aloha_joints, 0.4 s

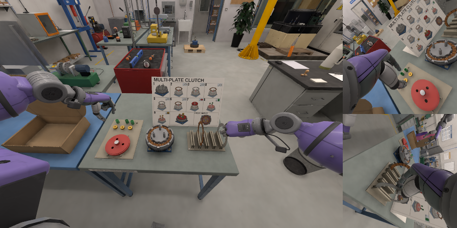R joints 67 58 -77 99 104 -41 -89, 463 -163 980, 49 10 -87, -21 98 0, 0, tips 15 41 124, 22 52 125, 8 52 125, -10 40 63. L joints 49 98 -54 120 78 -40 17, 369 381 1072, 0 0 -100, -98 22 0, 22, tips 15 -21 125, 15 -72 126, 6 -43 74, -10 -40 66. Torso joints 539. Base. Head 14 45. Camera 83 19 1437, 69 17 -70, 24 -97 0
[0.847, 1.713, -0.947, 2.093, 1.369, -0.701, 0.297, 0.22, 0.015, -0.021, 0.125, 0.015, -0.072, 0.126, 0.006, -0.043, 0.074, -0.010, -0.040, 0.066, 1.166, 1.017, -1.352, 1.721, 1.806, -0.713, -1.551, 0.00, 0.015, 0.041, 0.124, 0.022, 0.052, 0.125, 0.008, 0.052, 0.125, -0.010, 0.040, 0.063, 0.539, 0.000, 0.000, 0.000, 0.240, 0.779]

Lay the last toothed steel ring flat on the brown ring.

[0.845, 1.710, -0.949, 2.091, 1.367, -0.702, 0.297, 0.22, 0.015, -0.021, 0.124, 0.016, -0.073, 0.125, 0.006, -0.043, 0.074, -0.010, -0.040, 0.066, 1.259, 1.053, -1.365, 1.783, 1.816, -0.761, -1.482, 0.00, 0.019, 0.070, 0.108, 0.020, 0.039, 0.118, 0.004, 0.038, 0.116, -0.010, 0.041, 0.060, 0.540, 0.000, 0.000, 0.000, 0.240, 0.779]
